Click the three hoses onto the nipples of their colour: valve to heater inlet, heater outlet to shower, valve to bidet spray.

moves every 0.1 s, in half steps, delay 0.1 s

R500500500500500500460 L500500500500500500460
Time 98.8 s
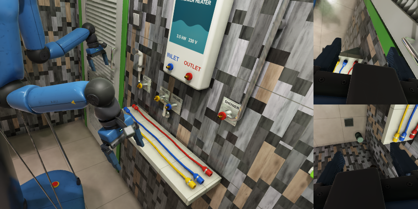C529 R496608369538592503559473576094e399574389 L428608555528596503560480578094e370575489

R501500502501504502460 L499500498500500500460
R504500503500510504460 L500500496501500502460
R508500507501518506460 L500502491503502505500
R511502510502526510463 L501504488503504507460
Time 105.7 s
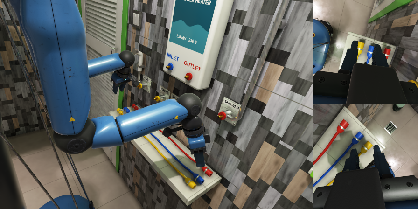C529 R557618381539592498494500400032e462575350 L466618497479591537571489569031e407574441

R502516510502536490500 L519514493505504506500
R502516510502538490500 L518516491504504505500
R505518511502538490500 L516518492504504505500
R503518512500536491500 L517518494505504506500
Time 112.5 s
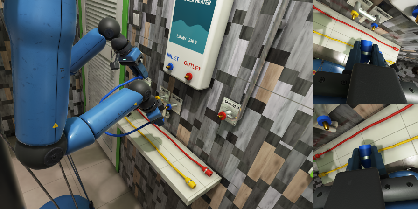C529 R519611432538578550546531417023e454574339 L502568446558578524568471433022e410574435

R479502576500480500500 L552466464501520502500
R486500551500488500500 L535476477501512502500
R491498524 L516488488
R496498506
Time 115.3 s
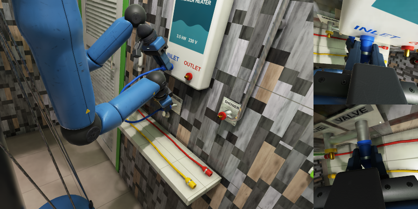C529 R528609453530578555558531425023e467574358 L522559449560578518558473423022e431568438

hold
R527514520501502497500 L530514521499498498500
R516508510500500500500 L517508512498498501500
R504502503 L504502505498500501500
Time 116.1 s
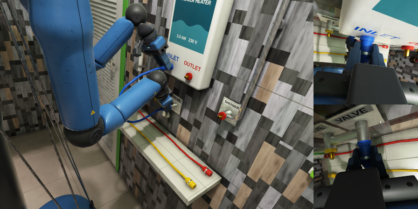C529 R528609453529578555558531425023e466575356 L522559449559579516558473423022e430569438

R499498498502500499515 L500500500500498500516
R500500500 L501500502
R500500500 L501500502
R500500500 L501500502502500499500
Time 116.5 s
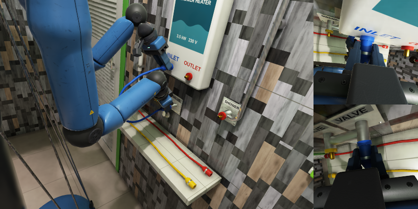C529 R528609453529578555558531425023e465574356 L522559449559579517558473423025e430569437

hold
hold
hold
L499500498
hold
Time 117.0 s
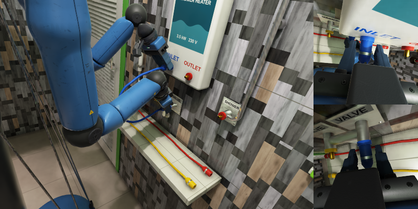C529 R528609453529578555558531425038e465574356 L522559449559579517558473423038e430569437

hold
hold
R500486491500502500494 L493486503499498498494
R500470478500504500500 L482470509496498497500
R503458454499510498500 L464460517496494495500
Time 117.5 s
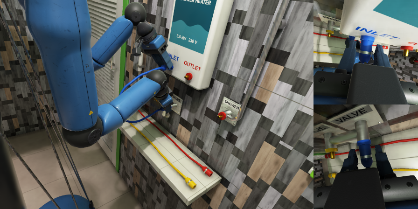C529 R528606451530578555557531424038e465575355 L520556450560578517558471424038e430569438

R503456432497518499500 L447464527497490493500
R504470414497526499500 L431490537497484495500
R506492404497532499500 L424520545496480497500
R508510405497534499500 L426544549497478499500
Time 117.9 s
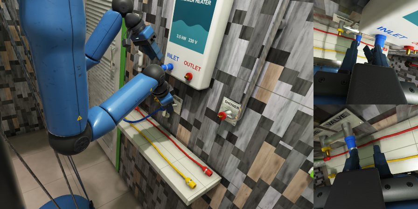C529 R530600433540579547543530415032e458575345 L506554458561576521565467432032e421572439

R514522409496536497500 L429558547500474500500
R519532418496536497500 L436568543501470502500
R522534425497536499500 L443574543502468504500
R525536431496536500500 L450578539502466504500
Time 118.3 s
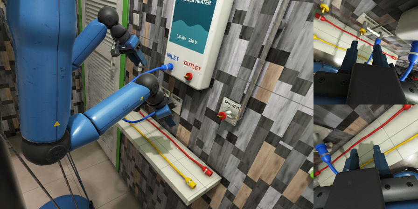C529 R533606415552579533518528406032e450573337 L492568468554577534578467447032e400575437

R527536436496536500500 L454580537502464504500
R527536445497536499500 L458580533502464504500
R530536451497534499500 L462578531502464504500
R530536455497532499500 L468576531502464504500
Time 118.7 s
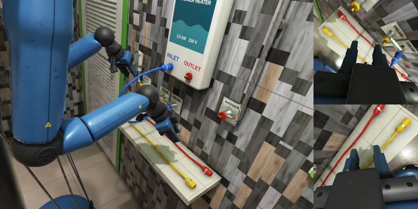C529 R539614402558579517493526404032e448573337 L482586475541578548591470470032e387574435

R529534459498532501500 L473574531502464504500
R531532468498532501500 L479572530500464504500
R531530472498532501500 L485570529500464504500
R532528478498532501500 L492566530500464504500
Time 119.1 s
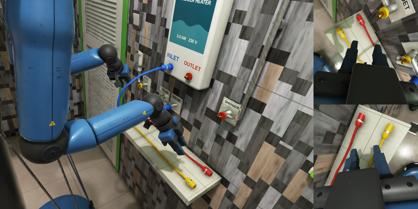C529 R546621394560580501470525408032e451574341 L477602482524578557596473496032e387574435

R533526485497532499500 L497564530500464504500
R534522493497532499500 L504562531499464503500
R535522499498532501500 L509560533499464503500
R536522505498532501500 L516558534499464503500
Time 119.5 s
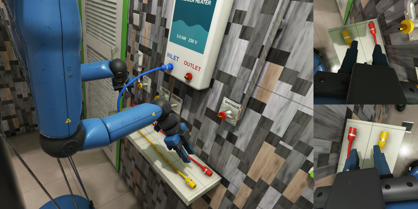C529 R554627392559580486448523418032e459575348 L478616489506579561594475523032e397575436

R536522512500532500500 L523558535498464501500
R541524516501532502500 L530558539500466500500
R545528521499530503500 L533560542498466501500
R550534527498526501500 L537562546498470501500
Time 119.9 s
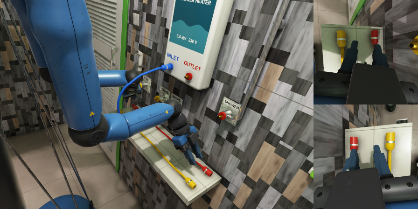C529 R563632396553580472429523433032e473573360 L484629498488579560585477548032e415573441

R549538530500522500500 L539560550498476501500
R539534526500514500500 L530546541497484499500
R526524518500506500500 L519530526497492499500
R511512510 L508514512
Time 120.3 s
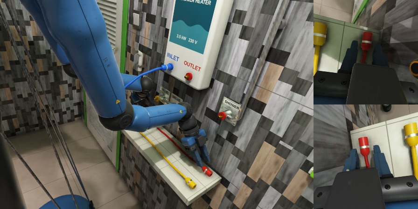C529 R572640401549580465422522441032e485569371 L491640507480580557577477559032e431568448

L501502502
L496498497500500500500
hold
R501502497 L500502500
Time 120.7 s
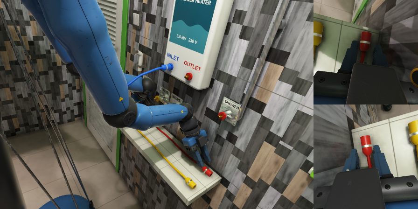C529 R572640401549580465422522441032e486568372 L491640507480580557577477559032e432567449

R509506491499500503500 L496506511499500503500
R515510484 L491508518
R516516483 L490518520499500503500
R516524486 L492526517
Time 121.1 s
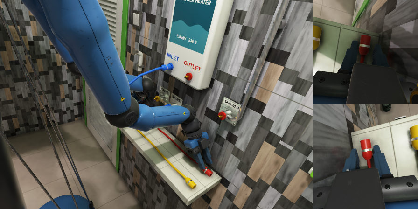C529 R575643399548580465422521441032e488568372 L490643510478580556578479560032e433566450

R512524492500498500500 L495524513
R508520494499498503500 L496520511498502501500
R498516492492500511500 L492516502491500509500
R491512491484500518500 L488512493486500518500
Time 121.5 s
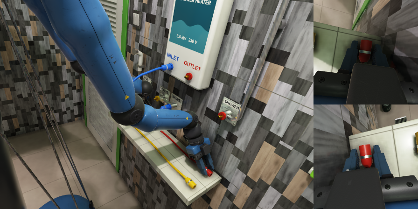C529 R576647397546581463422517440032e492565374 L488647512476581554578483560032e436564453

R490508494489500514500 L492506493489500514500
hold
hold
R497500499500500500468 L499498498500500500468
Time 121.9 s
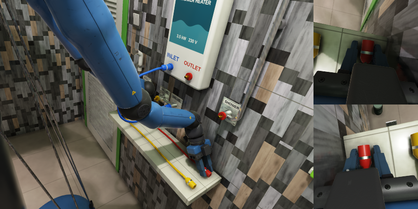C529 R575648396541582459421509439031e495564376 L487648511471582550579491561032e439562454

hold
L500500500
hold
hold
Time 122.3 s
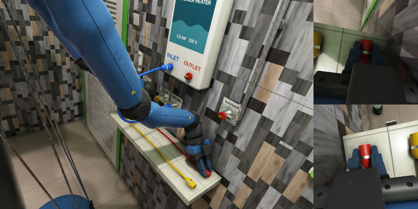C529 R575648396541582459421509439023e495564376 L487648511471582550579491561023e440562454

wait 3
R489486492 L489488492
R476470482 L476472482500502500500
R462452471500498500500 L462454471
R452438463500494500500 L452438463502504499500
